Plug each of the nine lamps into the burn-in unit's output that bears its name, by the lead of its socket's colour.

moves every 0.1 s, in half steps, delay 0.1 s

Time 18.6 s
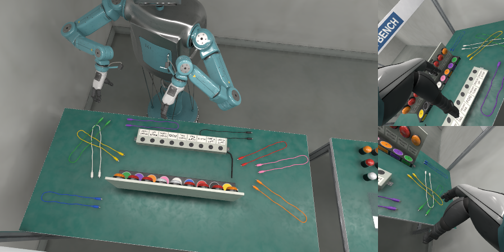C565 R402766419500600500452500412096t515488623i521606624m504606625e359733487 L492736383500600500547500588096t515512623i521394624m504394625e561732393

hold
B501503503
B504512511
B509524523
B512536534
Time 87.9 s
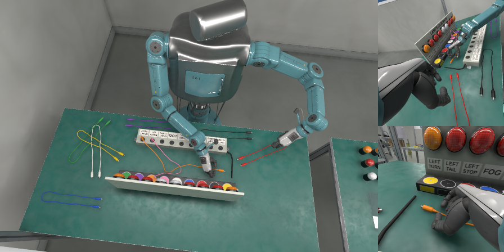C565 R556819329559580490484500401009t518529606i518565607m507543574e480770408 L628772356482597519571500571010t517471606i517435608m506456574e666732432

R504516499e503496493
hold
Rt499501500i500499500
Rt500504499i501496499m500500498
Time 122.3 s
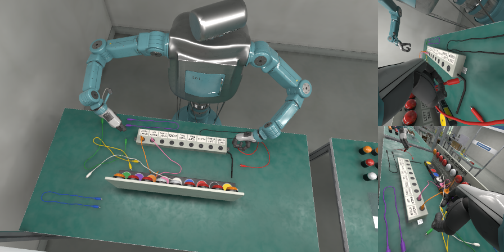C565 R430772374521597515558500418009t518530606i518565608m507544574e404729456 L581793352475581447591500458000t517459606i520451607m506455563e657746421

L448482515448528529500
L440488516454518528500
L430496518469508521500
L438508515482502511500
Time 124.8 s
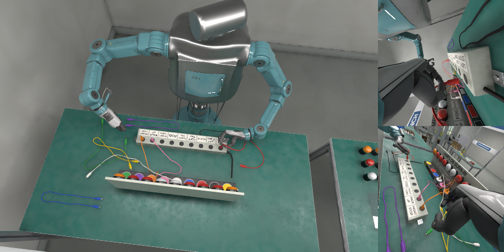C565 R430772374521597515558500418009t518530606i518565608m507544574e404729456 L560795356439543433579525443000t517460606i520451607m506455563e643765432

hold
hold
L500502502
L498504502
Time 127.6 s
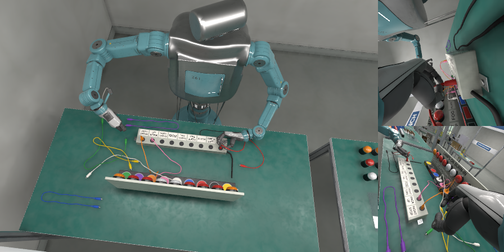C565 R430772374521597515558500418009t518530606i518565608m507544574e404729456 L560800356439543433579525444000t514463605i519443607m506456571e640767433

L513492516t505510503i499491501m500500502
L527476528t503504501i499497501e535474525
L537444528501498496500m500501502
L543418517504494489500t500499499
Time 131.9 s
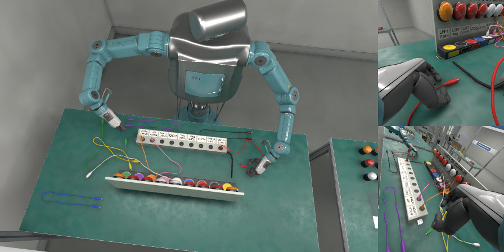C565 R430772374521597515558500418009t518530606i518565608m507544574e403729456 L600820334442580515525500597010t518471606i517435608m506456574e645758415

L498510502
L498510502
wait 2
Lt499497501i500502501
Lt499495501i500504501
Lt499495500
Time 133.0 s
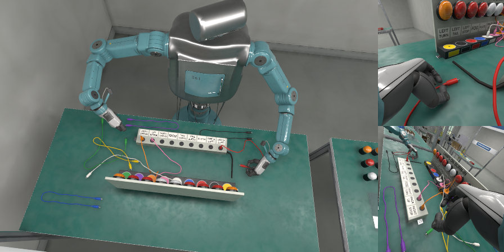C565 R430772374521597515558500418009t518530606i518565608m507544574e403729456 L600820333442580515525501597001t518466606i519443608m507456574e645759415

Lt499498500i500505500
Lt499498500i500505500
Lt499497500i500504500
Lt500497498i501503498
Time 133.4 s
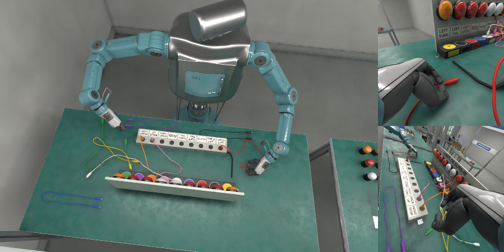C565 R430772374521597515558500418009t518530606i518565608m507544574e403729456 L600820333442580515525501597000t518464606i519447608m507456574e645759415

Lt501487492i503512492m500500498
Lt502478485i505520484m500500497
Lt502476483i505522482m500500497
Lt503478485i505520484m500500497
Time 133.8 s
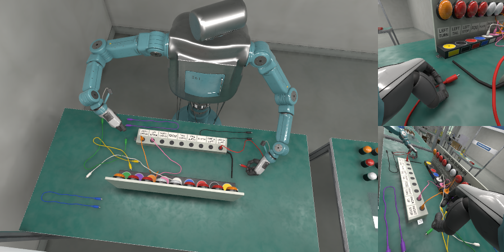C565 R430772374521597515558500418009t518530606i518565608m507544574e403729456 L600821333442580515525500597000t519461605i519449606m507456572e645759415

Lm500500497
Lt502479486i504519486m500500497
Lt502479485m500500497
Li504520485m500500497
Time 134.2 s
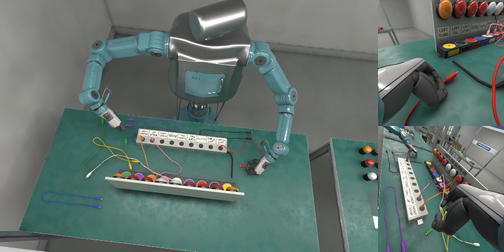C565 R430772374521597515558500418009t518530606i518565608m507544574e403729456 L600821333442580515525500597000t519459605i520451606m507456568e645759415

Lt502478484i505521484m500500497
L499502504m500500497
L499486504500504500500
L498462502500510500500t503477483i505521482m500499498
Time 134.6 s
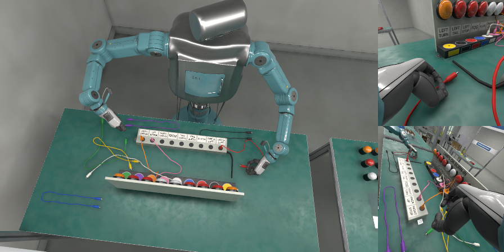C565 R430772374521597515558500418009t518530606i518565608m507544574e403729456 L600820333442580515525500597000t519460606i520450607m507456564e645758415

L500430498500524498500t503477483i505521482
L497412496497540494500t502480487i504518486m500499498
L485410492494550491500t502479485i504519484
L469420487492554487500t503477483i505521482
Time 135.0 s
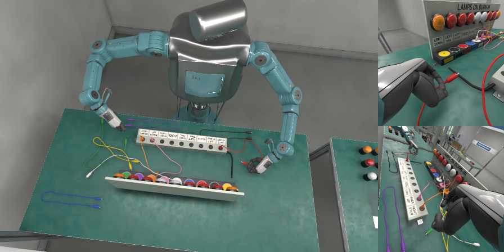C565 R430772374521597515558500418009t518530606i518565608m507544574e403729456 L600806334448582525545501589000t519460606i520450607m507455562e648752409

L448448478487554482500
L431476473480552479500t502479485i504519484
L424494481474550478500t502482488i504516487m500499499
L427498490470548479500t501486492i503513491
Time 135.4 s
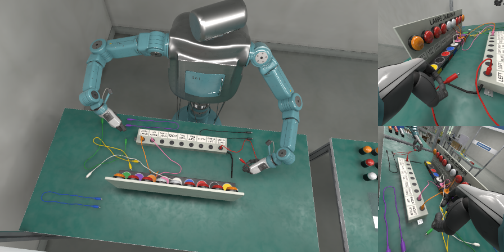C565 R430772374521597515558500418009t518530606i518565608m507544574e403729456 L589797329471591531575501566000t519460606i520450607m507455562e640750396

L430496494464544480500t501488493i503512492
L434492491460542480500t501487492m500501501
L438488484457540483500i503512491
L444488479455538485500t501489493i503510492m500501502
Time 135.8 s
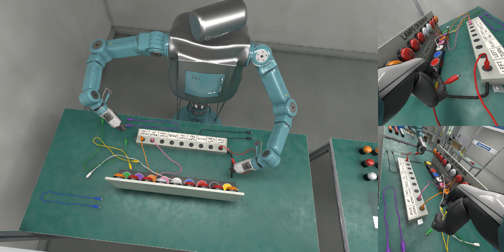C565 R430772374521597515558500418009t518530606i518565608m507544574e403729456 L575796327493599511592502538000t518462607i519450609m507455561e634750390

L445488477451536488500t500492495i502508494m500500502
L448490478450536492500t500495497i501505496m500501504
L450490478448534495500m500501504e491504497
L452490478447532497500m499501504
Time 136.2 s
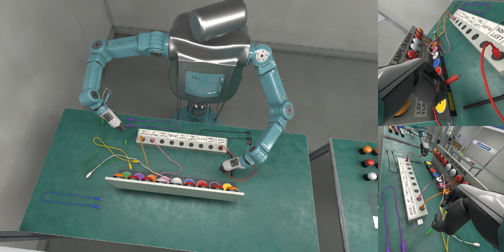C565 R430772374521597515558500418009t518530606i518565608m507544574e403729456 L564794321500597477599503511000t518462607i519449609m507456565e630751389

L453488476445530501500m499500504
L451490476446530505500
L451492476444530507500m500500502
L451492476445528511500
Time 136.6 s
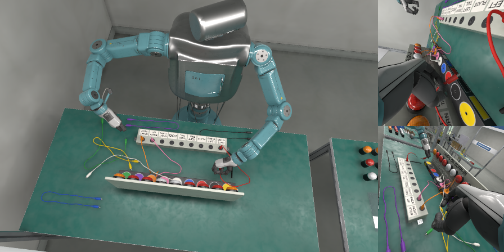C565 R430772374521597515558500418009t518530606i518565608m507544574e403729456 L554791314490581442599504488000t518462607i519449608m506456569e629754390

L451496474445526513500
L449498472448524515500
L442506469461518511500
L441514465477510508500
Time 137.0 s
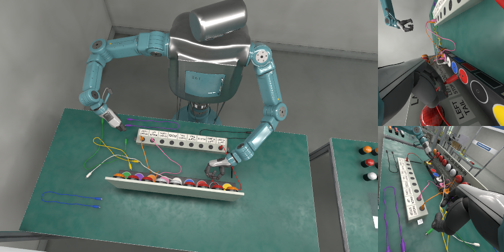C565 R430772374521597515558500418009t518530606i518565608m507544574e403729456 L542789308471553421595505468000t518462607i519449608m506457569e622759391

L455520475489506504500t500494497i501506496
L475524486496502501500i501507496
L491520493i501506496
L495512497
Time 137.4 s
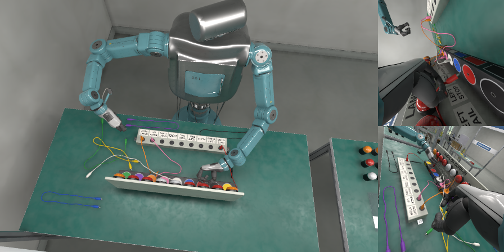C565 R430772374521597515558500418009t518530606i518565608m507544574e403729456 L534793303467547418594505465000t518462607i519449608m506457569e613761389

L498506500
hold
hold
hold
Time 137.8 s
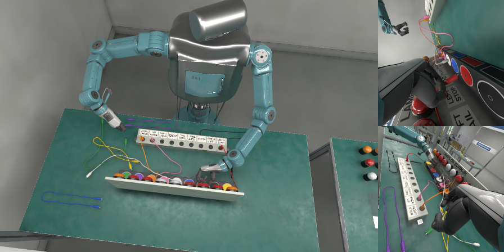C565 R430772374521597515558500418009t518530606i518565608m507544574e403729456 L534794303467547418594505465000t518462607i519449608m506457569e613761390

hold
L500502500492500501500
L500504498485500505500
L500506500481500509500
L500506498479500510500
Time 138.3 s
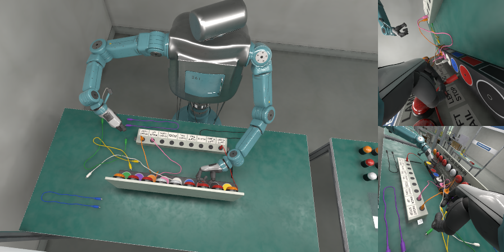C565 R430772374521597515558500418009t518530606i518565608m507544574e403729456 L534795303465539414593505464000t518462607i519449608m506457569e611764392

L500506500481500507500
L498506500483500507500
L500504500489500504500
L500502500492500501500
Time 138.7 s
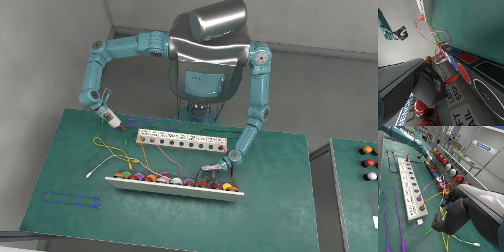C565 R430772374521597515558500418009t518530606i518565608m507544574e403729456 L534795302464527411593505464000t518462607i519449608m506457569e607769397

hold
hold
hold
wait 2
L500502498
